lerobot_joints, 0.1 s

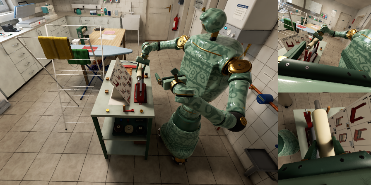R joints 27 67 -20 128 -135 87 -52, 434 -283 249, 44 32 -84, 87 -38 31, 43. L joints 58 42 -35 98 -66 85 -76, 439 102 456, -21 -98 -7, -97 20 9, 110. Torso joints 404. Base. Camera 832 616 834, -31 -70 -64, -92 39 2
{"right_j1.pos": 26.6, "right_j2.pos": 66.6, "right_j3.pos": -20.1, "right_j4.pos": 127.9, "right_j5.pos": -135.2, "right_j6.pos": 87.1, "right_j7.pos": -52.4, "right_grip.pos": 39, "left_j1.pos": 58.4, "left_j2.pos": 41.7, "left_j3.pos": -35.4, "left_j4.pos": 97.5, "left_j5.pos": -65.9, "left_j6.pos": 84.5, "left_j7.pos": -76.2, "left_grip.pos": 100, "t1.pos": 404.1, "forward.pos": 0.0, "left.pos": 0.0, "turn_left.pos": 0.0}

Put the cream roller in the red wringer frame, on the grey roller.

{"right_j1.pos": 22.7, "right_j2.pos": 67.5, "right_j3.pos": -19.3, "right_j4.pos": 130.6, "right_j5.pos": -136.4, "right_j6.pos": 85.0, "right_j7.pos": -49.8, "right_grip.pos": 30, "left_j1.pos": 58.3, "left_j2.pos": 41.7, "left_j3.pos": -35.3, "left_j4.pos": 97.6, "left_j5.pos": -65.9, "left_j6.pos": 84.5, "left_j7.pos": -76.2, "left_grip.pos": 100, "t1.pos": 404.2, "forward.pos": 0.2, "left.pos": 0.1, "turn_left.pos": 0.0}
